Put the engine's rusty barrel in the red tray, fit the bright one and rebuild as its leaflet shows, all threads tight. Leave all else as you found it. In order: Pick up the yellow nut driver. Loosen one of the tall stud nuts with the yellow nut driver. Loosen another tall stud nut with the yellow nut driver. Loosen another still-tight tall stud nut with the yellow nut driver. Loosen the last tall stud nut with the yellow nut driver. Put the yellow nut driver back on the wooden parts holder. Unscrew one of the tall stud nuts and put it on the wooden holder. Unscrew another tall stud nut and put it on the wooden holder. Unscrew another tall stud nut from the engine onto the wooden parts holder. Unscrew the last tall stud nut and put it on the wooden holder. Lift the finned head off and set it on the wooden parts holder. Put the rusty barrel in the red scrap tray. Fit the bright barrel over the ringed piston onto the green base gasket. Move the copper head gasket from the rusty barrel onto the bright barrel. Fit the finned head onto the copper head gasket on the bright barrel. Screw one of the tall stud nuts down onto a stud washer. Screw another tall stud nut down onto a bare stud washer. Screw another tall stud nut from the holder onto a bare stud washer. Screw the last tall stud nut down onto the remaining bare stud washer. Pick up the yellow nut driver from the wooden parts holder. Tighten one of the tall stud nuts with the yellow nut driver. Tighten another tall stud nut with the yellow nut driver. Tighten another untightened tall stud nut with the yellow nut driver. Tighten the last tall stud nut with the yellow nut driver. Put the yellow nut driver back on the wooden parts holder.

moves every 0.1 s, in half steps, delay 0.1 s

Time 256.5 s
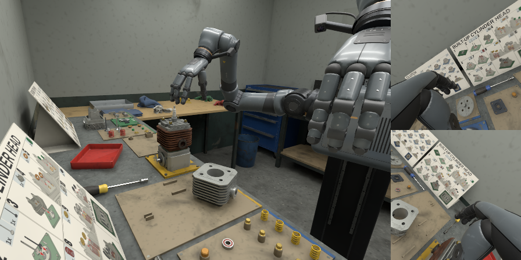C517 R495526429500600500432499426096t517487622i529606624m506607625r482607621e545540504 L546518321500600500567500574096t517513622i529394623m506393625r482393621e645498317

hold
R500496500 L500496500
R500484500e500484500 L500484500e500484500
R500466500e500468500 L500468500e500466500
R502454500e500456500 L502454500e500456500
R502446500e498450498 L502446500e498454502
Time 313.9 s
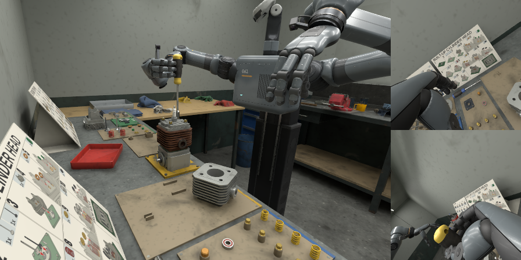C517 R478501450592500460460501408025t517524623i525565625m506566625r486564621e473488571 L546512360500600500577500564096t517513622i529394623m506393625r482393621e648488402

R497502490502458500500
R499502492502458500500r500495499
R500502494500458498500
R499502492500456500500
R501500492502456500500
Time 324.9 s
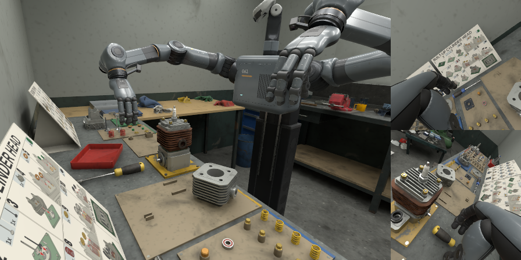C517 R438547437493599515552516416046t516514624i527581625m506571622r485575621e472487521 L546512359500600500577500564096t517513622i529394623m506393625r482393621e648488402

Rt500475499i502523499m500472458r502464459
Rt501481497i502516497m500484464r501475453
Rm500495481r500491466
Rm500498493r500500487
Rm500500496r500500495
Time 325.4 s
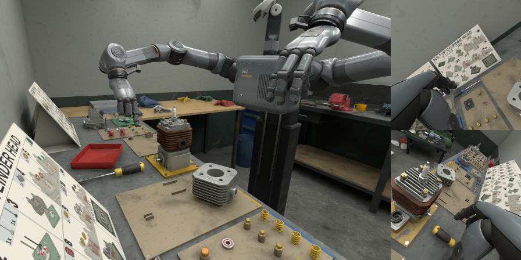C517 R438547437493599515552516416068t517489622i529603625m506544579r487540570e472487521 L546512359500600500577500564096t517513622i529394623m506393625r482393621e648488402

hold
Rt500499500m500501498
hold
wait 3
R502498498498500500500
R503496490494502499500
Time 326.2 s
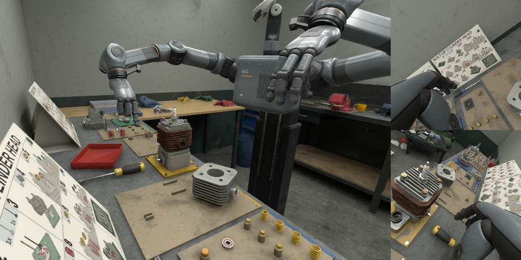C517 R438547437493599515552516416070t517487622i529603624m506544575r487540567e471487521 L546512359500600500577500564096t517513622i529394623m506393625r482393621e648488402

R506492479488504497500e500494504
R509488469482508496500e499494506
R513480459475510494500e497496510
R514472451471514492500e495500512
R513464443467518489500e497498516
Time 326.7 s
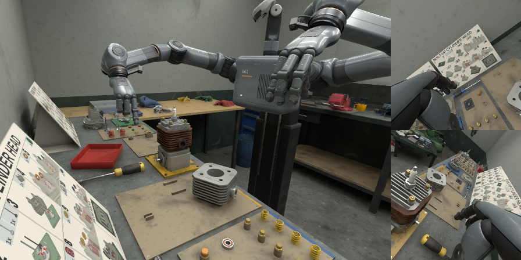C517 R440544428498600499547501412070t517487622i529603624m506544575r487540567e471486523 L546512359500600500577500564096t517513622i529394623m506393625r482393621e648488402

R513454439463522487500e498494518
R509444439459528485500e494496523
R505436439458534481500e494498529
R497430446460540477500e494496527
R488428455462544473500e494498529
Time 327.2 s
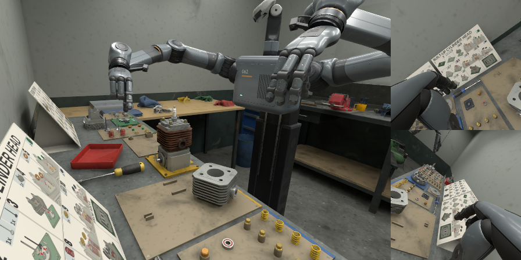C517 R443529410507593464520464409070t517487622i529603624m506544575r487540567e470485528 L546512359500600500577500564096t517513622i529394623m506393625r482393621e648488402

R479432466463550469500e492500529
R472440476469554466500e495498531
R467452493477556464500e495498533
R466466507487558461500
R470480521495558462500
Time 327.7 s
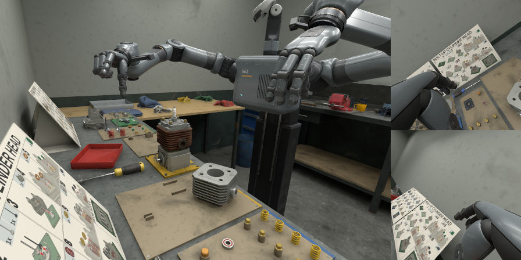C517 R436512403508577437464443426070t517487622i529603624m506544575r487540567e469483536 L546512359500600500577500564096t517513622i529394623m506393625r482393621e648488402

R477488532501558466500e501486530
R484500544507556467500e502482530
R493510555515554469500e506476528
R504520566520552470500
R514528573524550472500
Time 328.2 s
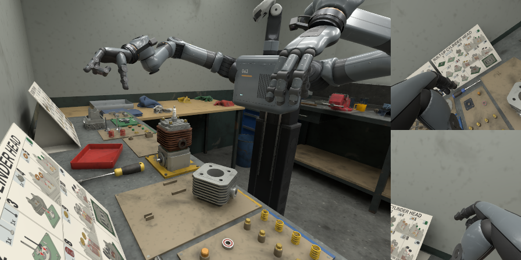C517 R431512414500579439417466456070t517487622i529603624m506544575r487540567e470478544 L546512359500600500577500564096t517513622i529394623m506393625r482393621e648488402

R521530583526548476500
R529532588530544477500
R536534593533540481500
R540532595535536483500
R542526593535532487500
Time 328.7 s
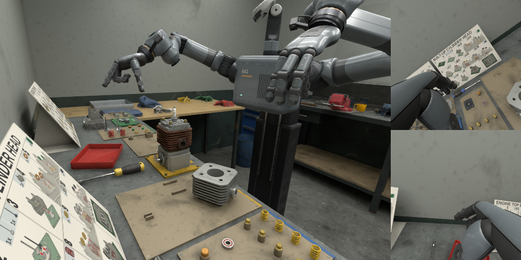C517 R438521438497592461401493490070t517487622i529603624m506544575r487540567e473472551 L546512359500600500577500564096t517513622i529394623m506393625r482393621e648488402

R542522589533528489500
R541516583531526491500
R537512577530522494500
R534506567526516496500
R529504556522514496500
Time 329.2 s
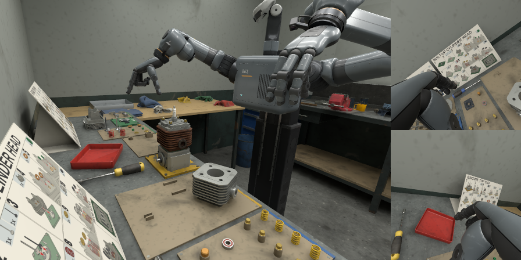C517 R449526461499599488401501513070t517487622i529603624m506544575r487540567e475469556 L546512359500600500577500564096t517513622i529394623m506393625r482393621e648488402

R522502544518510499500
R515500531514506499500
R508500519510504499500
R503500508
hold
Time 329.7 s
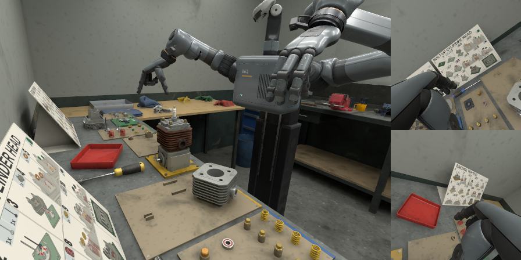C517 R453527471500600500402500520070t517487622i529603624m506544575r487540567e475469557 L546512359500600500577500564096t517513622i529394623m506393625r482393621e648488402

hold
R512506497500514500500t500501500i500499500
R526512494500528500500t500507502i500493501
R545522486500546500500t500511501i499490500
R560532479500564500500t499514500i499492499e501488412
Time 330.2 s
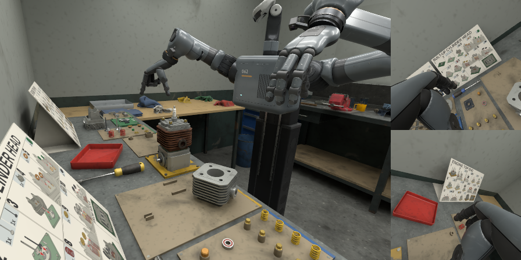C517 R457529470500600500406500535062t517491623i528596626m506544575r487540567e475468550 L546512360500600500577500564096t517513622i529394623m506393625r482393621e648488402

R570536470500572502500t500513495e519470392
R571534460500568502500t500512489i500494492e537458385
R564526448500552500500t500513486i499489486e547460392
R553520443500532500500t500511489i499489485e552468403
R543516442500518500500t500511494i499490491e553476415
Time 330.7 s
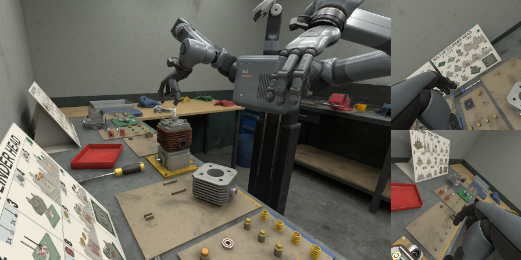C517 R475538459500600500439500579032t517514611i527580615m506544575r487540567e484459521 L546512359500600500577500564096t517513622i529394623m506393625r482393621e648488402

R534514447500512500500t500509498i499490497e552482427
R519516464t500505499i499494499e536490453
R509520483t500502500i499495500e518498476
R502514498e507500491
Re502498500
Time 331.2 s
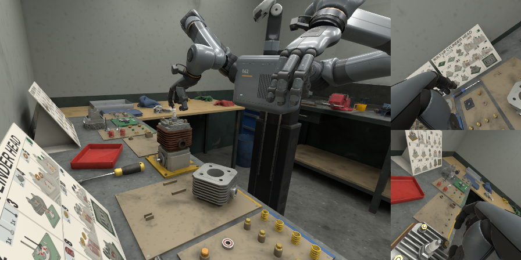C517 R482542449500600500445499584017t517523608i526570609m506544575r487540567e492457510 L546512359500600500577500564096t517513622i529394623m506393625r482393621e648487402

Rt500499500
R500500500500502500500t501502499i500495498m500500499r500500499
Rt500500499i500499500m500499500
R500500500t500502499i500498499m500500499
R500500500t499501501i500502501m500500501
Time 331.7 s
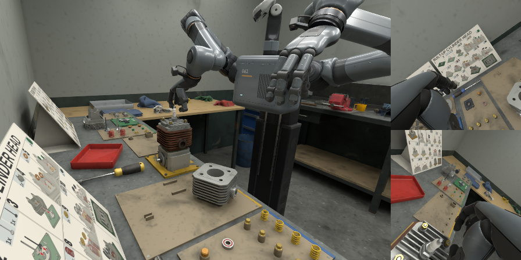C517 R482543449500600500446500584014t518524607i526565608m506544575r487540566e492457509 L546512359500600500577500564096t517513622i529394623m506393625r482393621e648487402

R501508494t500501501r500500501e505500494
R503514488e513502483
R503518486i500501500e514502481
R503516486500498500500e515500483
R501508492e509500489
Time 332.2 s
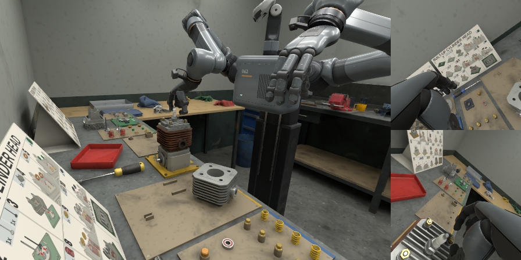C517 R482546447500600500446500584014t517525608i526567609m506544575r487540567e495457505 L546512359500600500577500564096t517513622i529394623m506393625r482393621e648488402

Re504500498
hold
R500500500
R500502500
R500504502
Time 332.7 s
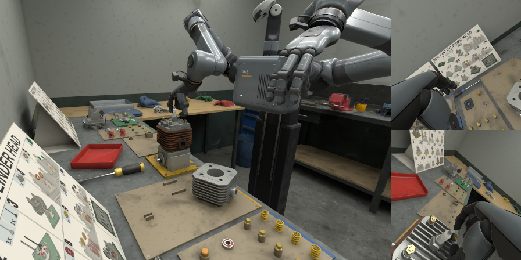C517 R482547446500600500445500584014t517525608i526568609m506544575r487540567e496458505 L546512359500600500577500564096t517513622i529394623m506393625r482393621e648488402

R500506506
R501508508
R499510510
R499508508
R500508506
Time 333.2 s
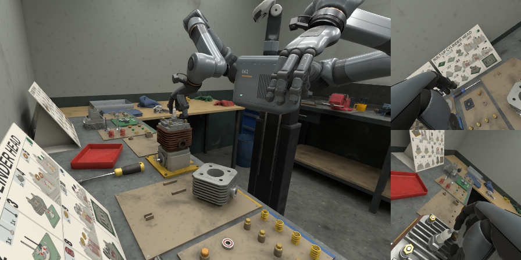C517 R482549448500600500445500584014t517525608i526568609m506544575r487540567e495458505 L546512359500600500577500564096t517513622i529394623m506393625r482393621e648488402

R501510508
R499510508
R499508508
R501508508
R501512510
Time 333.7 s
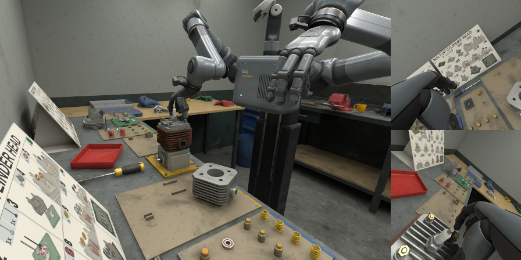C517 R482551449500600500445500584014t518525607i526567609m506544575r487540567e494458506 L546512359500600500577500564096t517513622i529394623m506393625r482393621e648488402

R499514510
R498500498
hold
hold
R500502500500500500500
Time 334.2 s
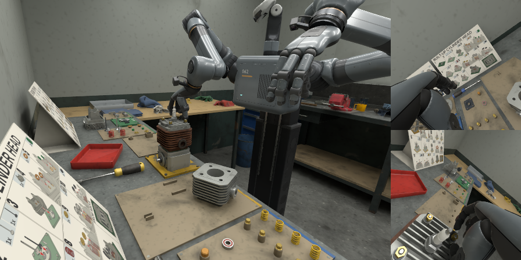C517 R482551450500600500445500584013t517526607i526568609m506544575r487540567e494458506 L546512359500600500577500564096t517513622i529394623m506393625r482393621e648488402

hold
hold
Rt500499500
R500502500500502500500t500503500i500496500
R502498498500506498500t500505500i500495500
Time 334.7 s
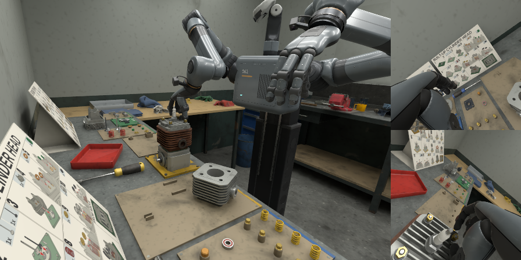C517 R482551450500600500445500584013t517525607i526567609m506544575r487540567e494458506 L546512359500600500577500564096t517513622i529394623m506393625r482393621e648488402

R502494496502510498500t500504500
R500494496502516500500t501505498i500494497m500500499r500500499
R500498498500518500500t502515494i499486492m500500497r500500497e515496487
R500498500498512500500t500499501i500501501m500500499r500500499
Rt500498501i500499501
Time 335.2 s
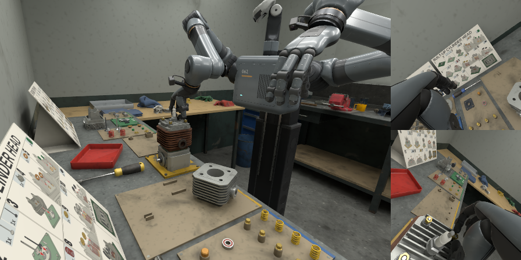C517 R482550449501600500456500590000t518535605i525558606m506544574r487540565e496458504 L546512359500600500577500564096t517513622i529394623m506393625r482393621e648488402

R502498500500500500500t500498500i500498500m500500497r500500497
Rt499497501i500503501m500500501r500500501
Rt499502501i500502501
Rt499505501
Rt500505501i500501501
